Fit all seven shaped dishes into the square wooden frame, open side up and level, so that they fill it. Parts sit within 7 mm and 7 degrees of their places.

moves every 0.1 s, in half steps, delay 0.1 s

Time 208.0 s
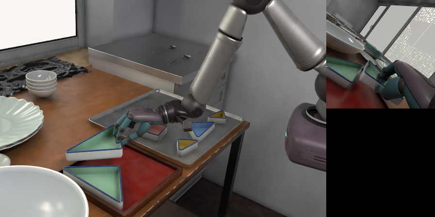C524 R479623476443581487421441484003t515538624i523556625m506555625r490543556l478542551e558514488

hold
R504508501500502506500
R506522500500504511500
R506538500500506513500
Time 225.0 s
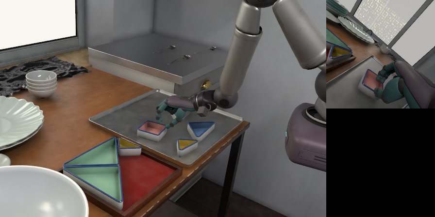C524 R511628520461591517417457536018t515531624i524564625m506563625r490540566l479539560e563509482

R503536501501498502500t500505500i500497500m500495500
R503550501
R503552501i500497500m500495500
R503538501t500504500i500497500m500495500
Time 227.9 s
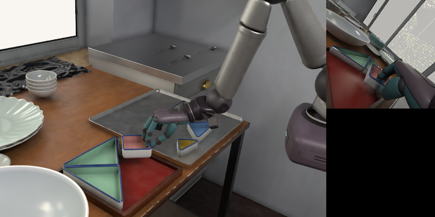C524 R500624476456589493412455486000t515539624i523554625m507554625r490542556l478542551e566506474

hold
R503498501498500501500
R503498501
hold
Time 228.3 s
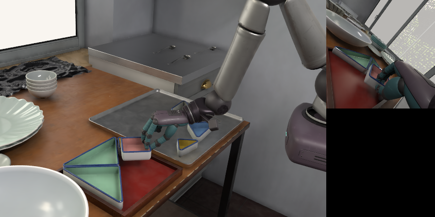C524 R500624475455589492412455485000t515539624i523554625m507554625r490542556l478542551e566506474

R503500501
R501512502499498504500
R501526502500498506500
R501540502500498506500
R501548502
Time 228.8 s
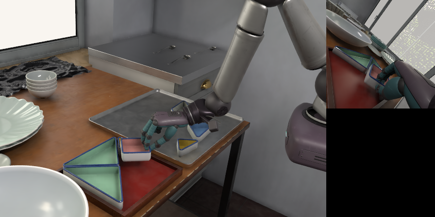C524 R500626475454589492413453485000t515539624i523554625m507554625r490542556l478542551e564508474

R499544503
R498536505
R498524505501500502500i499494498m498492496r500501500
R499516504
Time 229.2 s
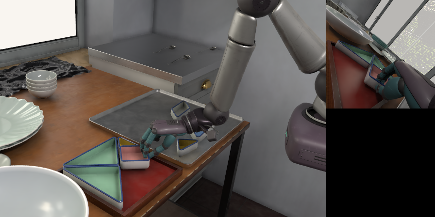C524 R499633475453588492414452484000t515539624i523554625m507554625r490542556l478542551e558515475

R501510502
hold
hold
hold
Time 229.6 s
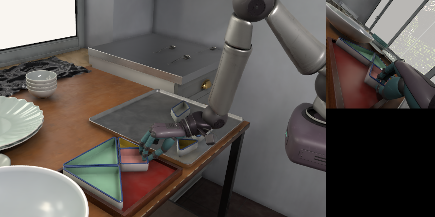C524 R499635475453588492414452484000t514539624i523554626m505554625r490543556l478542551e556517475

Rt501510497i500496498m500494497
Rt500503499i500498499m500498499
R503496501t500499500i500501500m500501500
Rt500497500i500503500m500503500
Rt500495500i500505500m500505500
Rt500493500i500508500m500508500r500499502l500499504
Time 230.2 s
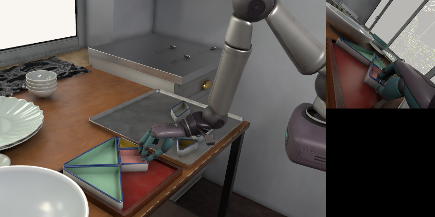C524 R498635475453588492414452484005t514536624i524556626m505556626r490543556l478542551e556517475

Rt501495500i500506500m500506500r500498506l500499503
Rt501498500i500503500m501503500r500499504l501498506
Rl500499503
Rr500500502l500500503
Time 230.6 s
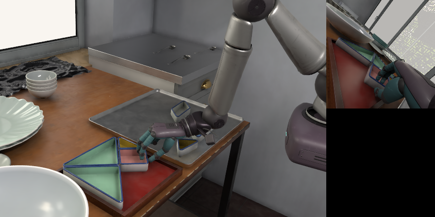C524 R498635475452588492414452484017t515531624i524563625m506563625r490541561l478540555e556517475

R503496501l500500502
R503476501r500500502
R505452502r500500502
R516432509501510496500r500500502l501500501
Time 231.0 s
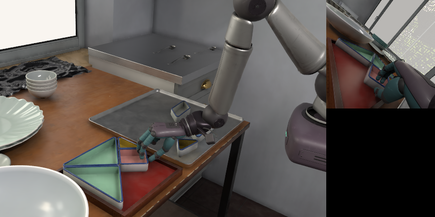C524 R498634475452588492414452484017t515531624i524563625m506563625r490541563l478540558e556517475

R532428519501524491500
R548442528500536489500r500499502
R559464535499544485500t500499500m500501500e563444463
R564482539499548484500e552460461
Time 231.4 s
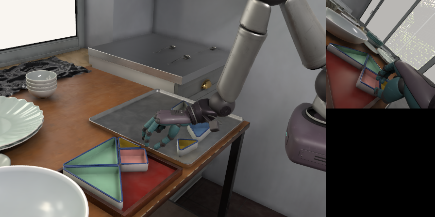C524 R503624478455589498411455494017t515531624i524563625m506563625r490541565l479540559e566506474

R565492541499552484500e545468459
R565496541499552484500e543472464
R566498543497552484500e541476465
R566498543495552485500e541476467
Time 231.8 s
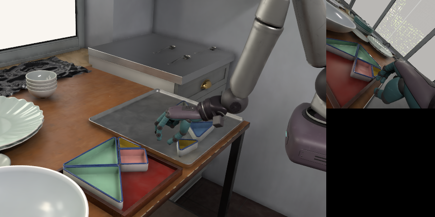C524 R512623484464593507409463518018t515530624i524563625m506564625r490540566l479540559e573500468

R566498543494552483500e540478469
R566498543492552484500e539480472
R566500543492552484500e536482475
R563506541491550486500
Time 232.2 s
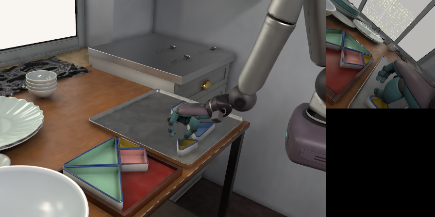C524 R522623491474596513415471544018t515530624i524563625m506564625r490540566l479540559e579497464

R560514538492548488500
R547524532495538491500
R534532524495528493500
R520526514
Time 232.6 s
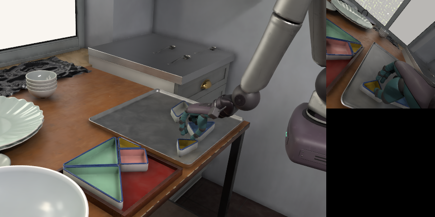C524 R531625497483598514426478564018t515530624i524563625m506564625r490540566l479540559e582496461

R512516509
hold
hold
R503500501
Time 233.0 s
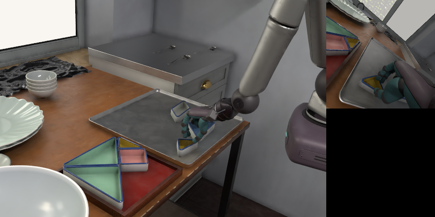C524 R533628498485598514429480567018t515530624i524563625m506564625r490540566l479540559e579498459

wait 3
R503518501
R503538501t500504500i500495500m500495500
R503552501
R503554501i500495500m500494500
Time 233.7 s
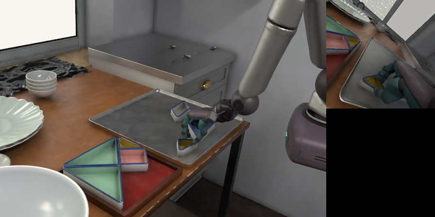C524 R533630498485598514429480567017t515531624i524562625m506563626r490540566l479540559e577500459

R502540499t500503500i500495500m500494500
Rt500503500i500495500m500494500
Rt500503501i500494500m500494500
Rt500504501i500495500
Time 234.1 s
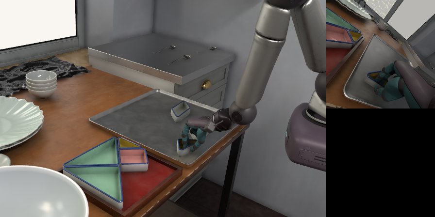C524 R533637498485598514429480567005t515535624i524555626m506555626r490540566l479540559e569506458

Rt500502500m500499499
Rt500505498i499497499m500497498
R503500501t501511496i498495498m499494497r500500497l500500498
Rt501515494i498493496m499492496
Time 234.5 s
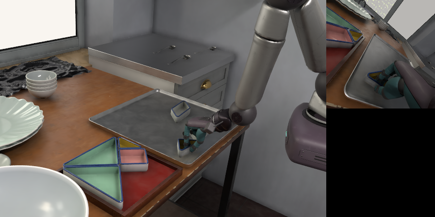C524 R533637498485598514429480567001t515536625i524552626m507553626r490540566l479540559e569506458

R503496501r500500497l500500497
R503478501503500501500t502515495i498492497m499492497r500500497
R502454499503500503500r500500497l501501498
R495426491504500505500r500500497l501501498
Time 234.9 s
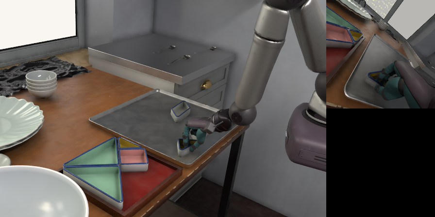C524 R533637498485598514429480567000t515538624i524552625m506552625r490540562l479540556e569506458

R485410480503498503500
R460420452501496502500r500501497l500500498
R438440424500494500500
R418466404500492500500l500500498
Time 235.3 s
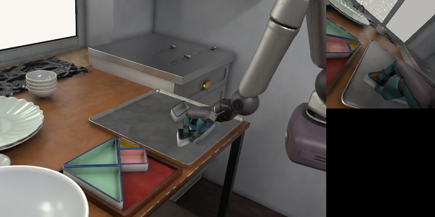C524 R530625496484597516429477567000t515537624i524552626m506551626r491540559l479541554e581497457

R409482392500490500500r499501498l500501498
R406492389500490500500
R405496387500490500500
R404498388498490501500r500502499
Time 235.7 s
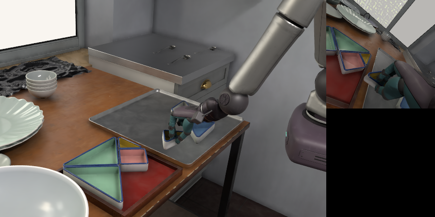C524 R517621481483597515426477563000t515537624i524552626m506551626r490542556l479541551e585497451

R406498389498488501500
R410500394498490501500e469538471
R417504402501490502500
R434512421
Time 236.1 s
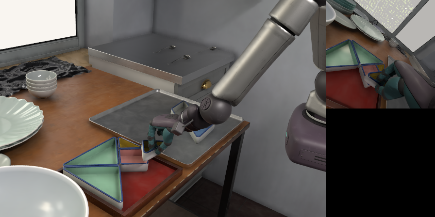C524 R502621464482597514423478559000t515537624i524552626m506551626r490543556l478542551e581502447

R452518442501494502500
R474516467
hold
hold
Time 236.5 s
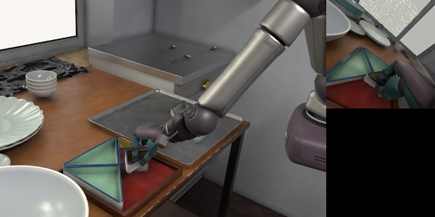C524 R493624453482597514421477557000t515537624i524552626m506551626r490543556l478542551e576507443

hold
R502498499
hold
R501500502
R499510503501498496500
R497522503501496491500
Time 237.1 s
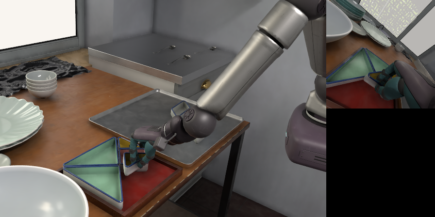C524 R492624452481597513421477556000t515537624i524552626m506551626r490543556l478542551e576508443

R497538503
R497546503
R497544503
R495536504
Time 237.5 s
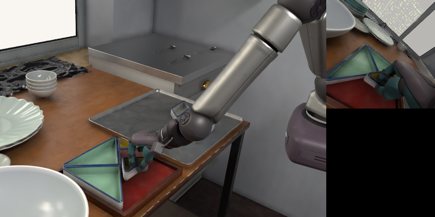C524 R492629453485598514419480555000t515537624i524552626m506551626r490543556l478542551e573511443

R497526503
R497518503
hold
R501504502t501515495
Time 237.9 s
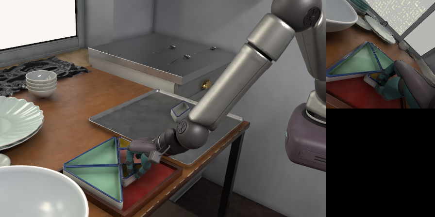C524 R491634453485598514419480555000t515537624i524552626m506551626r490543556l478542551e570515441

hold
hold
hold
Rt501512496i499495498m500494497
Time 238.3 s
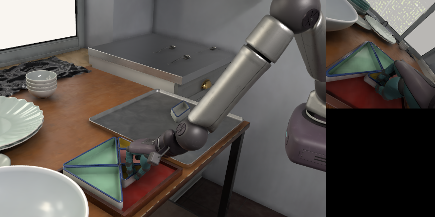C524 R491635453485598514419480555000t515537624i524551626m506551626r490543556l478542551e570515441

Rt500504499i500498499m500498499
Rt500499500i500501500m500501500
Rt500497500i500503500m500503500
Rt500495500i500505500m500505500
Rt500493500i500511500m500510500r500498504l500500503
Rt500496500i500507500m500508500l500499503
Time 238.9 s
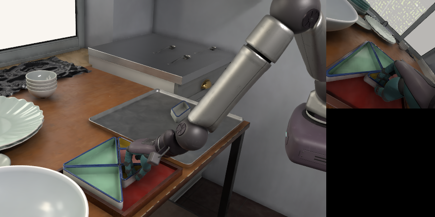C524 R491635453485598514419480555008t515533625i524556626m506556626r490543556l478542551e570515441

Rt500500499m500504500r500498507l501498506
Rt500502500r500500504l500498504
Rm500500499r500500504l500500503
R503494501l500500502
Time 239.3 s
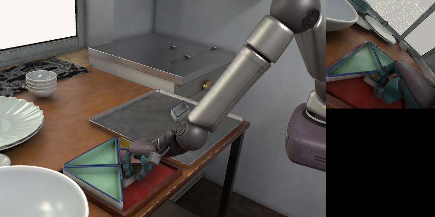C524 R491635453485598514419480555015t515531624i524562626m506562626r490541563l478539557e570515441

R503472501r500500502
R505450507r500500502
R516432533l500500501e535448528
R528428567501498502500r500499501
